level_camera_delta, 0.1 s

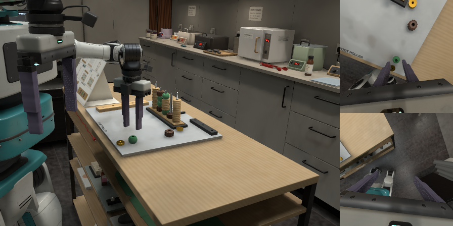R -231 219 607, 0 100 0, -18 0 -98, 128. L -123 407 1049, 0 100 0, 87 0 -50, 43. Base. Camera 493, 1 32 95, 100 -3 0

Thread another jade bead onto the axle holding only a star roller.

R500500500 L500516500 B500500500
